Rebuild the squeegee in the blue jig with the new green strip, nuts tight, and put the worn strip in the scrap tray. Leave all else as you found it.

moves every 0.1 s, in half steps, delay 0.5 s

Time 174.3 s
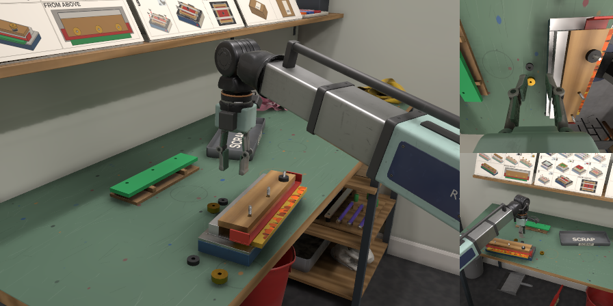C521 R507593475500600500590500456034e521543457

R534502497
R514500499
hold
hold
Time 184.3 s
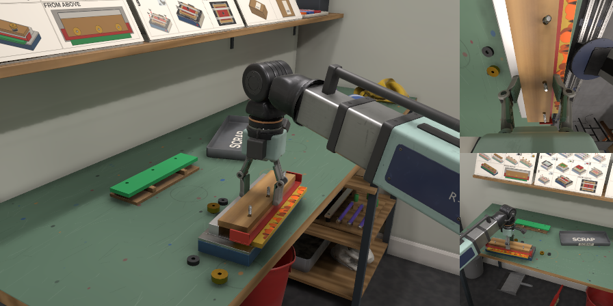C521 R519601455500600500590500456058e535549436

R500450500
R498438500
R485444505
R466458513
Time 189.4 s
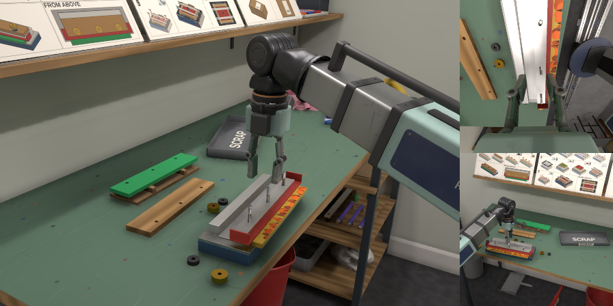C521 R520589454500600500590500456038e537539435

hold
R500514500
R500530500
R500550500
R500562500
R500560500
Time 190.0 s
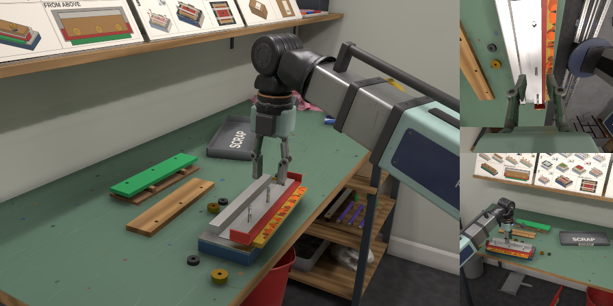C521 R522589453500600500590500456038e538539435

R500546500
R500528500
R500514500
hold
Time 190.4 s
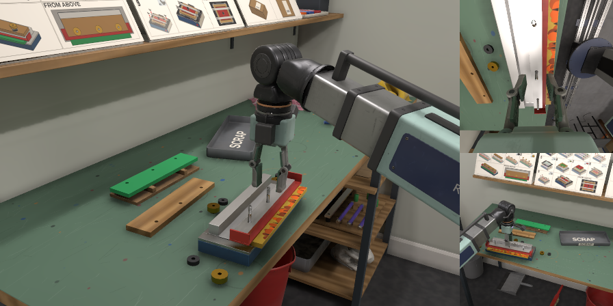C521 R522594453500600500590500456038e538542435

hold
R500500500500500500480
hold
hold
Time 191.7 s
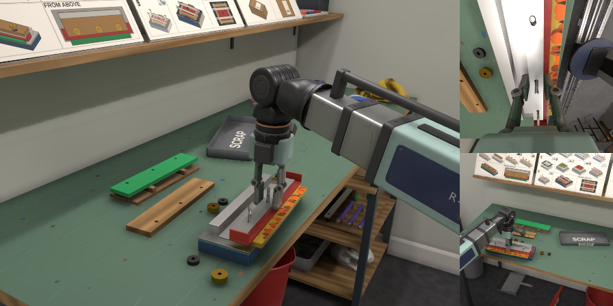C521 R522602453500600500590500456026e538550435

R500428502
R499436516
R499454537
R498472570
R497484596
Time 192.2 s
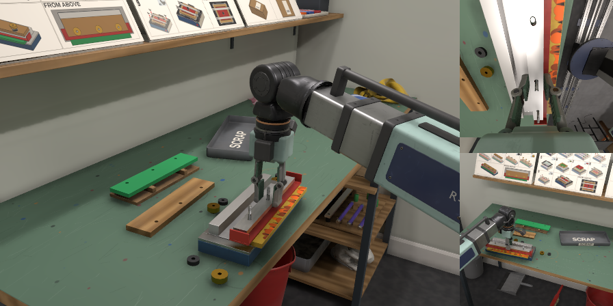C521 R522601453500600500590500456026e538548435

R496492615
R496498621
R496500623
R496500625
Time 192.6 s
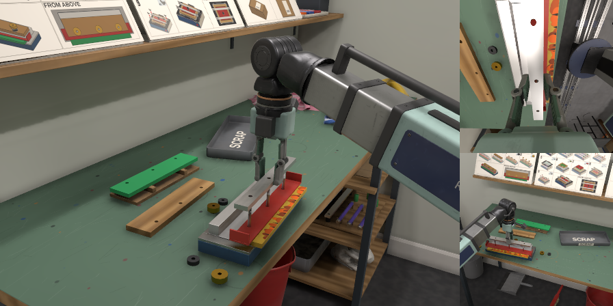C521 R522589455500600500590500456026e538539437

R495502626
R495508626
R495524619
R498542611
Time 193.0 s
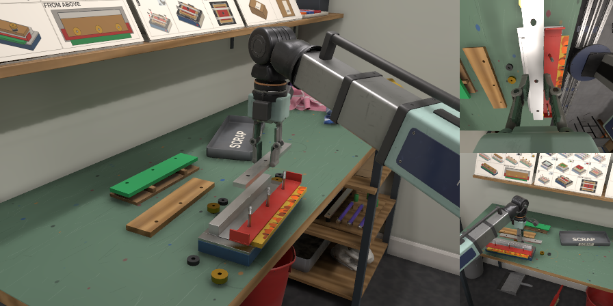C521 R522587473500600500590500456026e536537454

R498570590
R499588566
R497596537
R500588518
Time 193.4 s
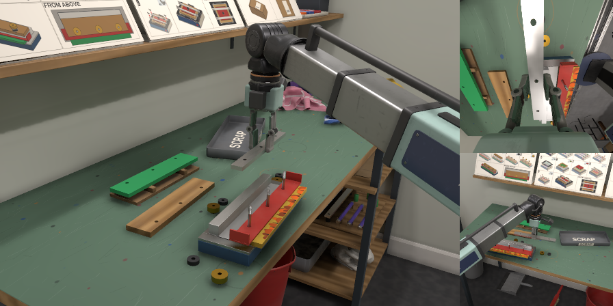C521 R521588492500600500590500456026e533537475

R501570506
R502552502
R500530500
R500516500500500500510
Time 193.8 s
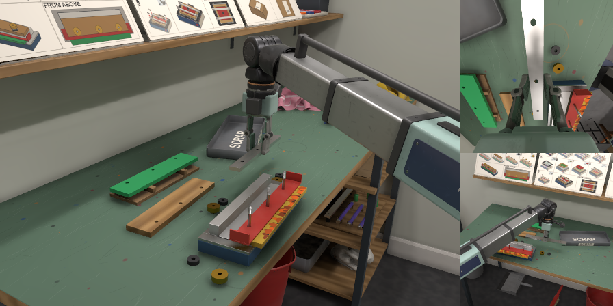C521 R520598512500600500590499456026e532545490

hold
hold
hold
hold
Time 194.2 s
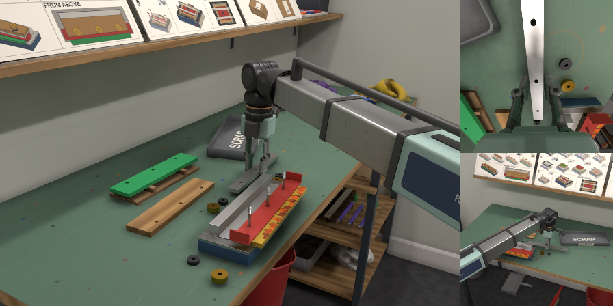C521 R520612514500600500590500456026e532557492

hold
R500490500
R500480500
R500464500
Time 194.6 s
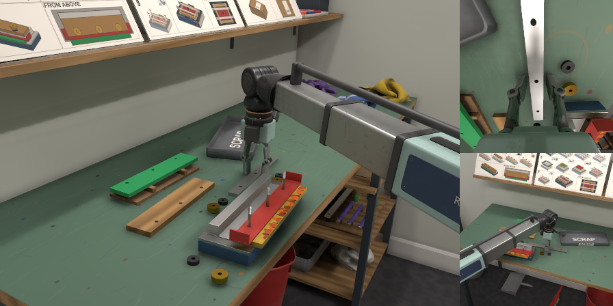C521 R520614514500600500590500456036e532559492

R500452498
R501436494
R502422487
R502414467
R503414442500500500503
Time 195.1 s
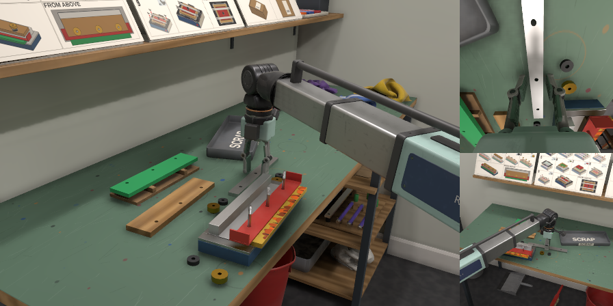C521 R520612514500600500590500456036e532558492

R503432414
R505452395500500500505
R505476385
R509490380
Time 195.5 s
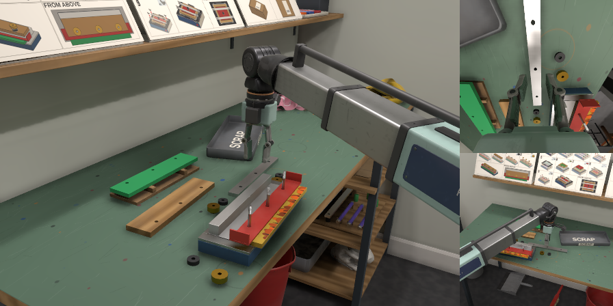C521 R520600513500600500590500456036e532549491

R508498378
R508500378498500500504
R506502378
R506502378
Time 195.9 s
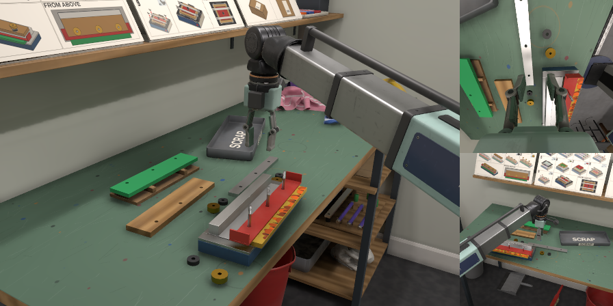C521 R521589498500600500590500456041e533538479

R505502385
R506502397
R504500420
R503500444500500500503
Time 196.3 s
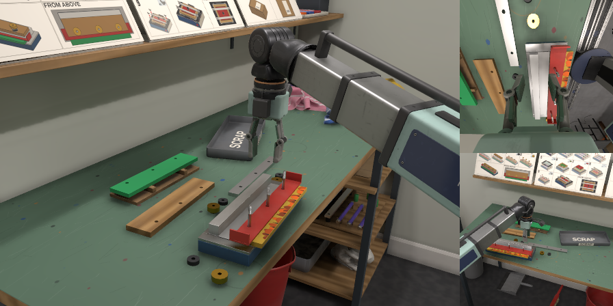C521 R522588477500600500590500456045e536538459

R502500469
hold
hold
hold
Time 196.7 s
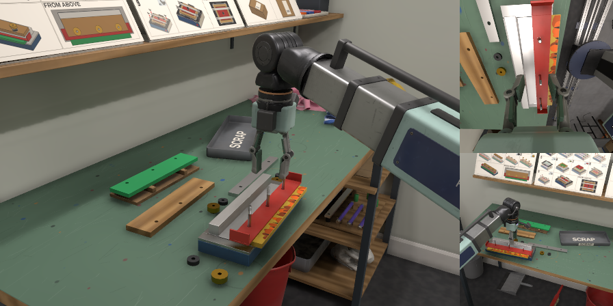C521 R523589458500600500590500456045e538539441

hold
hold
hold
R500514500
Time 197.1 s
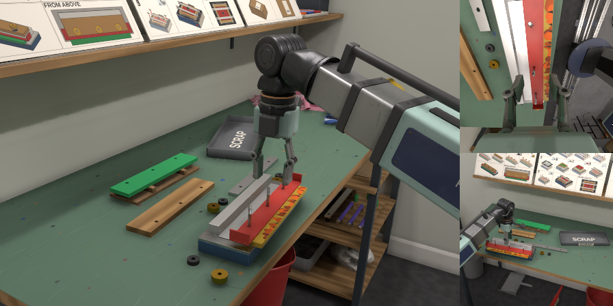C521 R524589452500600500590500456048e539539434

R500532500
R500556500
R500570500
R500566500
R500552500
R500530500
R500516500
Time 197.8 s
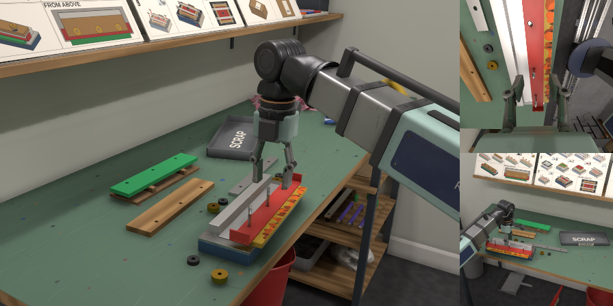C521 R524592452500600500590500456048e539541434

hold
hold
hold
R500500500500500500480
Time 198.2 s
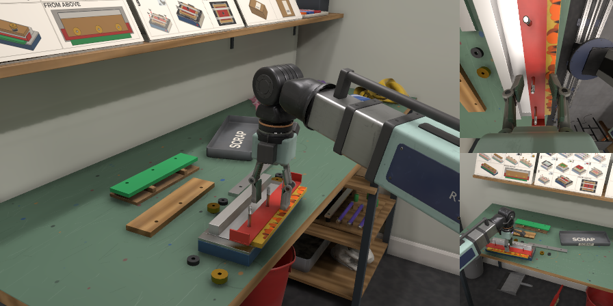C521 R524602452500600500590500456048e539550434

hold
hold
hold
hold
hold
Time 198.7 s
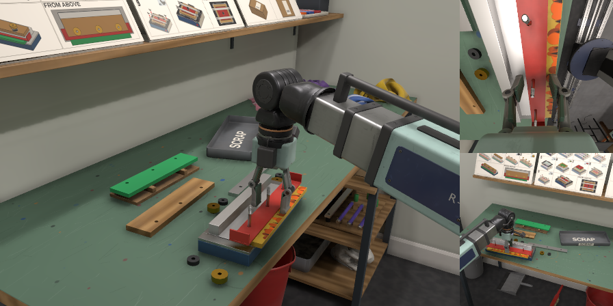C521 R524604452500600500590500456048e540551434

hold
hold
R500490500
R500478500
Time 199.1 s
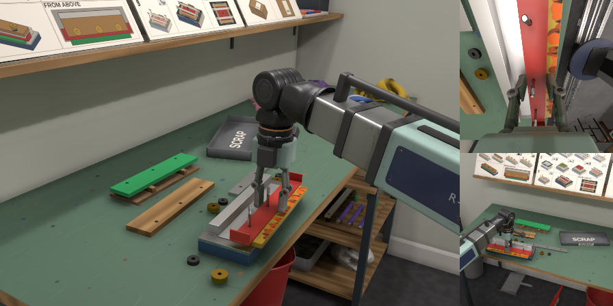C521 R524604452500600500590500456036e540551434

R500460500
R500448500
R500440500
R498440498
R482450489
R461464479
R431476461
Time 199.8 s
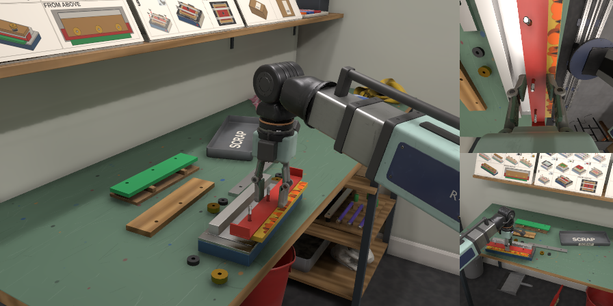C521 R524600452500600500590500456037e540549434

R406486447
R390494438
R383498434
R383500434
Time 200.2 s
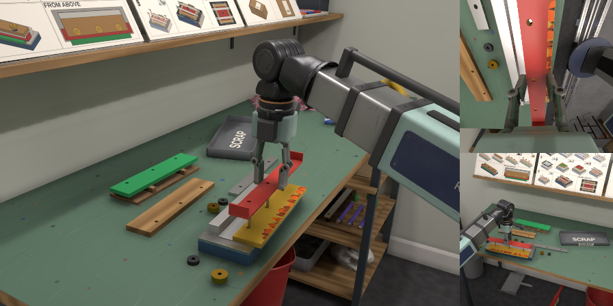C521 R523591452500600500590500456037e539541434

R382504432
R383516434
R387532437
R405562446
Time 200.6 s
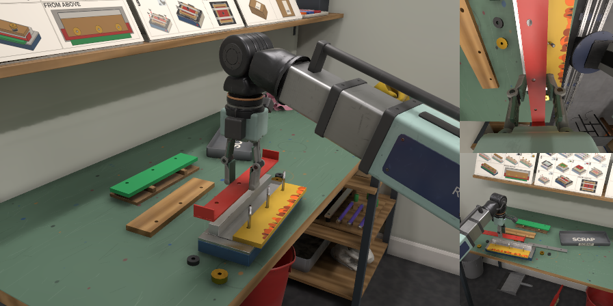C521 R509588444501600501590500456037e526538428

R426588458
R456602474
R477598486
R493580495
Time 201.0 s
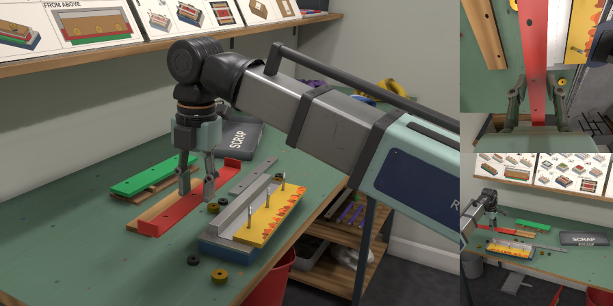C521 R489589432501600501590500456037e508538419

R498558498
R500536500
R500518500500500500510
hold
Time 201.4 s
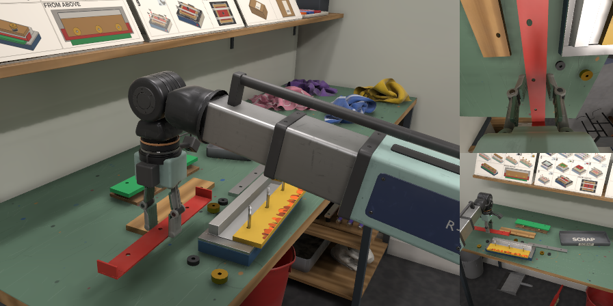C521 R474602424501600500590499456037e496549412

hold
hold
hold
hold
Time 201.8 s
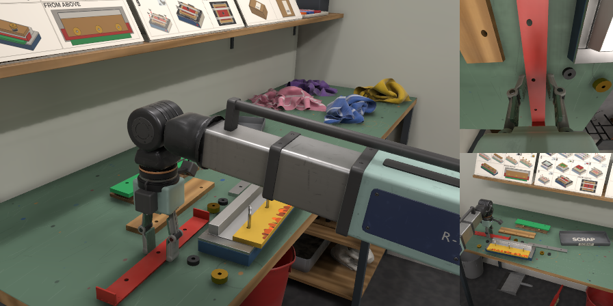C521 R473614424500600500590500456037e495559412

R500490500
R500480500
R500464500
R502452502
R505430503
R514414507500500500503
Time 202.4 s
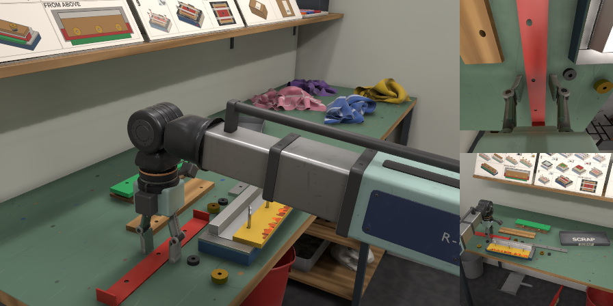C521 R473614424500600500590500456047e495560412

R536406519
R564410532500500500507
R591432545
R607458556500500500503
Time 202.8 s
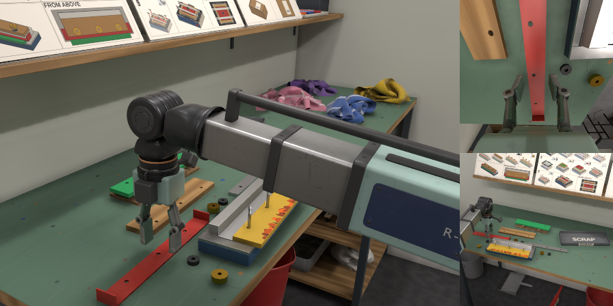C521 R474608424500600500590500456047e495555412

R616480560
R621494564500500500504
R621500564
R620502562500500498503
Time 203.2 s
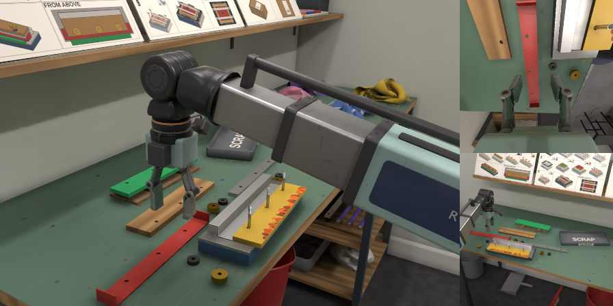C521 R479594427500600500590500456054e500543414

R616502560
R607502556
R584500544
R559500531
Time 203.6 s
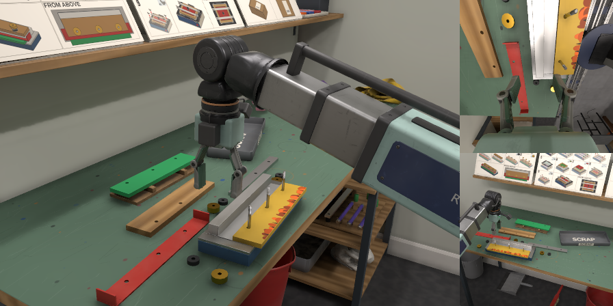C521 R500588438499600500590500456061e517538422

R532500516
hold
hold
hold
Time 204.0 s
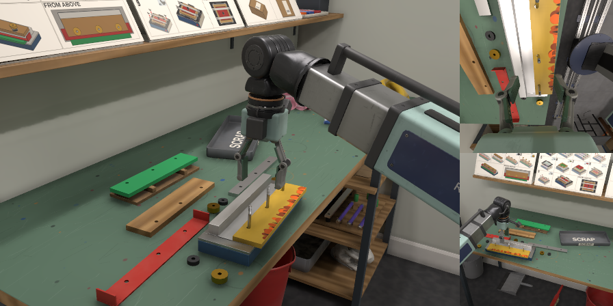C521 R520589448500600499590500456064e534539430

hold
hold
hold
R500516500
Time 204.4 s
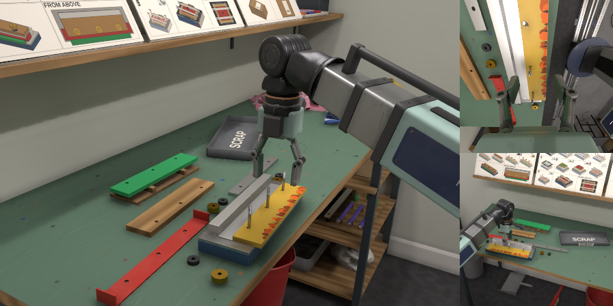C521 R526589451500600500590500456064e541539433

R500536500
R500564500
R502580500
R502576500500500502500
R500560500
R500536500
hold
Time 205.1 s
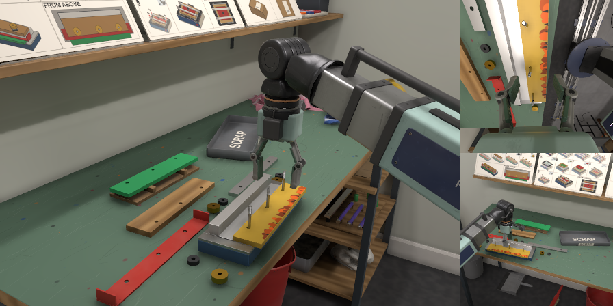C521 R525590451500600500590500456064e541541433

hold
hold
R500500500500500500483
hold
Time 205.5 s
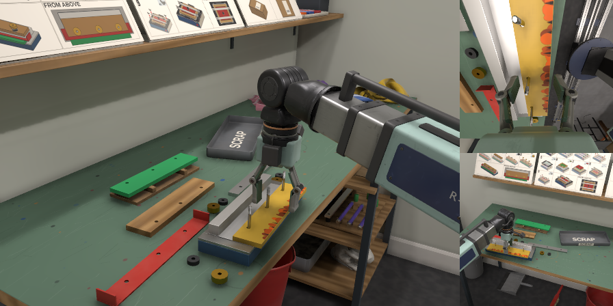C521 R526604451500600500590500456064e542551433

hold
hold
hold
hold
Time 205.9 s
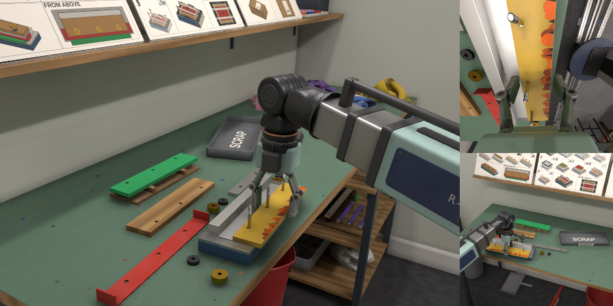C521 R526606451500600500590500456064e542553433

hold
R500500500500500500490
hold
hold
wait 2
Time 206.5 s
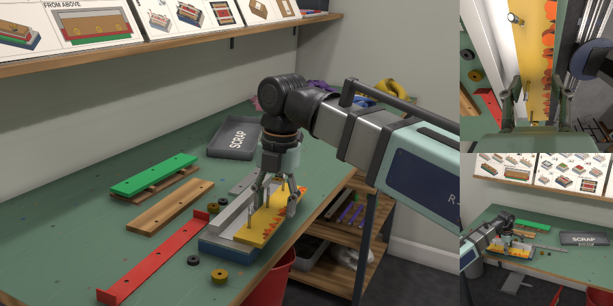C521 R526606451500600500590500456055e542553433

R500488500
R500474500
R500454500
R500440500
R500434500
R501432504
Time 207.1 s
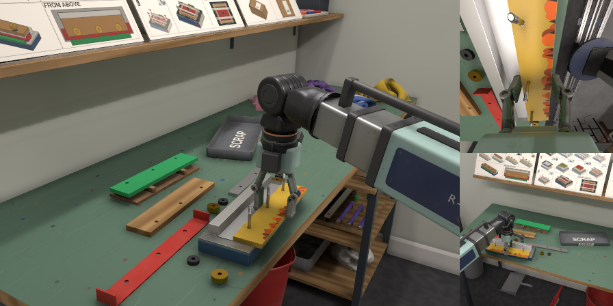C521 R526606451500600500590500456055e542553433

R498444521500498500500
R495458544
R491474579501494504500
R489484606502492508500
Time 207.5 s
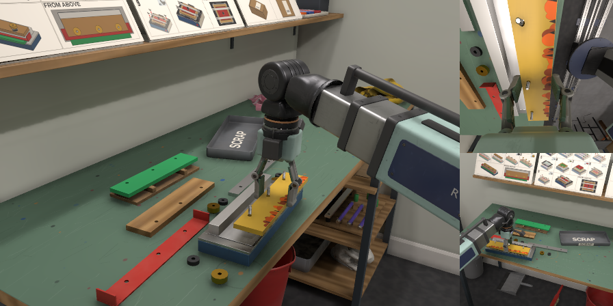C521 R526598451500600500590500456055e542548433

R486492625502492510500
R486496633504492509500
R484498636504492509500
R484500636504492509500
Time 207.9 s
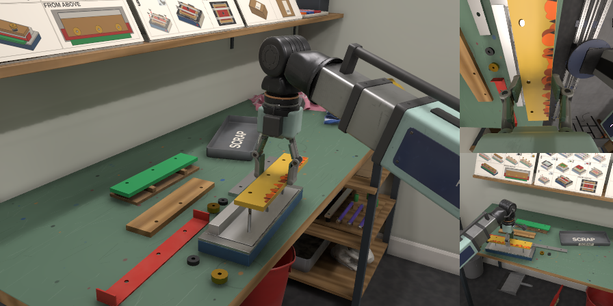C521 R525589456499600500590500457055e541539436

R486500635504494507500
R486502635504494507500
R486500635504494507500
R486500635504492509500
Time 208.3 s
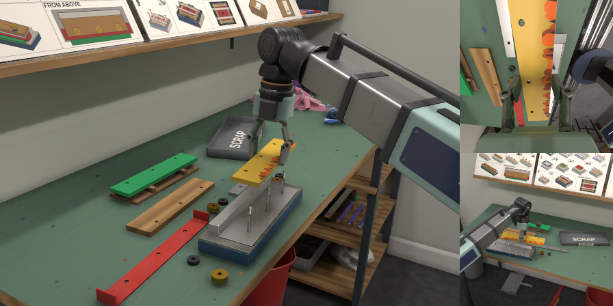C521 R523588477494600501592506462055e540537454

R484500636504492509500
R484500636504492509500
R486500635504492509500
R486500635504494509500
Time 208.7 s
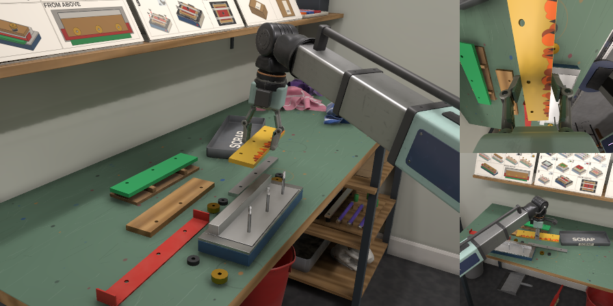C521 R520588500489599502593511466055e538537476

R486500635504494509500
R486500635504494507500
R484500634504492507500
R486500635504492509500
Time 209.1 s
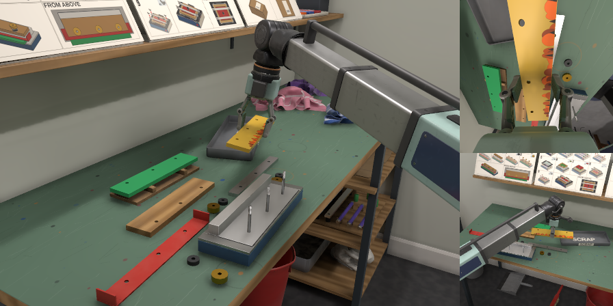C521 R517588524484599503594516470055e537537498

R486506633504492509500
R486516631504492509500
R487536617504492507500
R491556596503492505500
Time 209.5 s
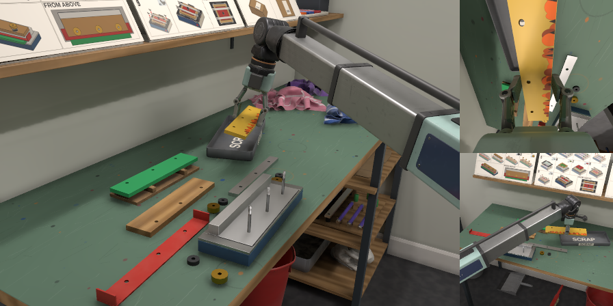C521 R515588547479598504594522475055e537537520

R494560560
R496550531502496502500
R500532510502498502500
hold
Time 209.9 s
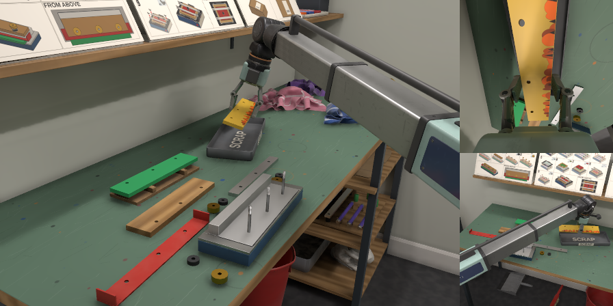C521 R512590570473596504594527480055e536538542

hold
R500498500
hold
hold
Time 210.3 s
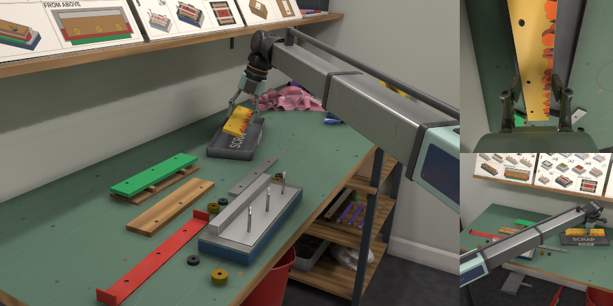C521 R511599580471596504594529483055e536547555

hold
R500512500499500494500
R500524500498500490500
R498538500497500486500
R498544500498500482500
R496538499498500478500
R496528499497500476500
